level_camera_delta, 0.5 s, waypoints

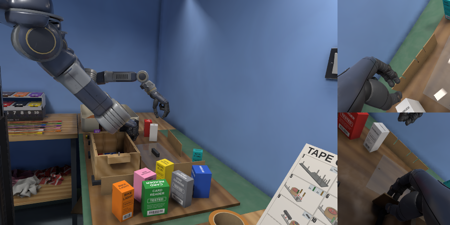R -171 390 1071, 6 100 2, 92 -7 38, 11, tips 15 33 125, 24 60 126, 6 60 125, -10 40 66, -22 39 59. L -25 296 1226, 0 100 0, -99 0 11, 15, tips 15 -32 124, 24 -62 126, 7 -62 125, -10 -40 66, -21 -39 60. Base. Camera 462, 2 22 98, 100 -8 0

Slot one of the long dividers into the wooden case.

R500500500500500501489t500507500i500493500m500492500r500500500l501500500 L500500500500500500501t500501500i500500500m499500500r500500499l500500501 B500500500
